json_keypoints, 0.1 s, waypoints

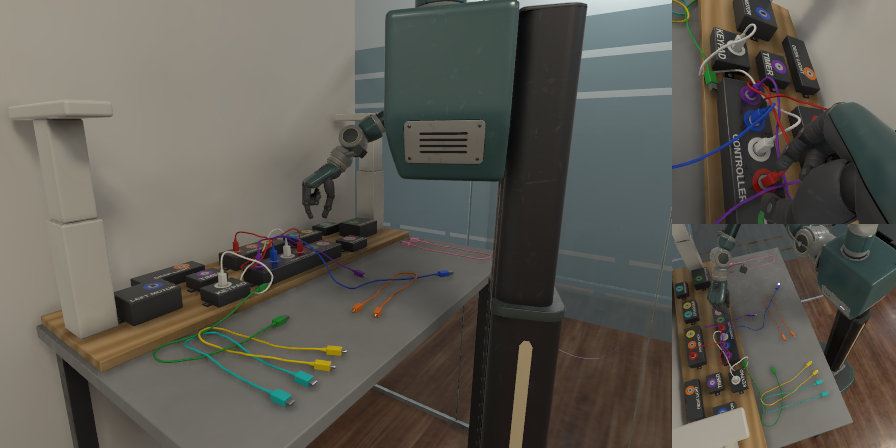R 382 -343 172, 1 6 -100, 80 60 4, 12, tips 15 28 124, 16 66 126, 6 43 74, -10 40 66, -22 40 59. Base. Camera -5 673 402, 30 -92 -23, -95 -31 -1
{"arm": {"points": [380.6, -350.1, 291.5, 369.5, -352.9, 171.0, 394.9, -334.0, 172.4], "thumb": [15.4, 28.1, 124.4], "index": [15.5, 66.4, 125.7], "middle": [5.9, 43.2, 73.6], "ring": [-9.8, 40.5, 66.3], "little": [-21.8, 39.6, 59.1]}, "base": [0.0, 0.0, 0.000]}

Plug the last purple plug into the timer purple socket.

{"arm": {"points": [307.7, -387.1, 268.1, 282.6, -373.1, 150.6, 304.5, -350.6, 152.8], "thumb": [15.6, 29.0, 124.1], "index": [15.3, 66.9, 125.6], "middle": [5.8, 43.4, 73.9], "ring": [-9.8, 40.5, 66.4], "little": [-21.7, 39.6, 59.2]}, "base": [-0.6, -0.1, -0.001]}
